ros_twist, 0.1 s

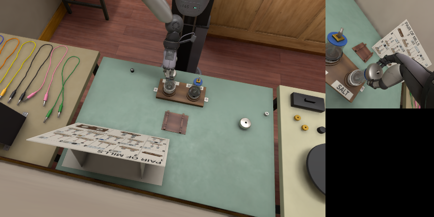R 445 -26 182, -1 0 -100, 100 3 -1, 46, tips 14 9 104, 20 68 105, 5 69 105, -8 30 52. Base. Camera 938 32 897, -40 -7 -91, -21 98 2

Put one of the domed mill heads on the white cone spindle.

twist: {linear: {x: 0.000, y: 0.000, z: 0.000}, angular: {x: 0.02, y: 0.01, z: -0.12}}
gripper: {position: 0.032}
thumb: {thumb_x: 0.000, thumb_y: 0.000, thumb_z: 0.000}
index: {index_x: 0.000, index_y: 0.000, index_z: 0.000}
middle: {middle_x: 0.000, middle_y: 0.000, middle_z: 0.000}
ring: {ring_x: 0.000, ring_y: 0.000, ring_z: 0.000}
cmd_vel: {linear: {x: 0.000, y: 0.000}, angular: {z: 0.00}}
